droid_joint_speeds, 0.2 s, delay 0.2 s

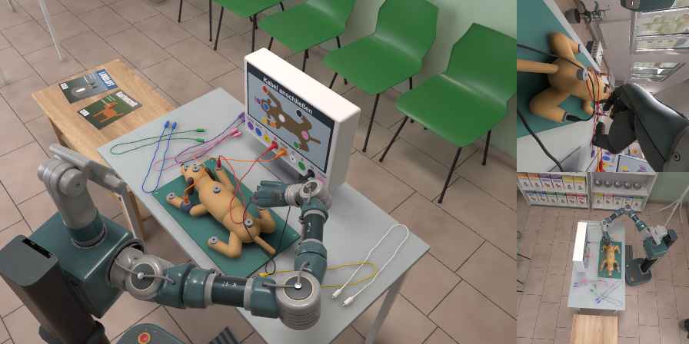R joints 115 73 -119 97 -26 65 41, 505 -219 145, 54 48 -69, -62 78 5, 13, tips 17 27 107, 18 67 108, 6 43 74, -10 41 66, -21 39 59. Torso joints 575. Base. Camera -258 -639 1209, 58 34 -74, 51 -86 0

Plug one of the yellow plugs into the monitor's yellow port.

[0.41, 0.24, -0.02, 0.27, -0.50, 0.18, 1.17, 0.87, 0.000, 0.000, 0.000, 0.000, 0.000, 0.000, 0.000, 0.000, 0.000, 0.000, 0.000, 0.000, 0.000, 0.000, 0.000, 0.000, 0.000, 0.000, 0.00]
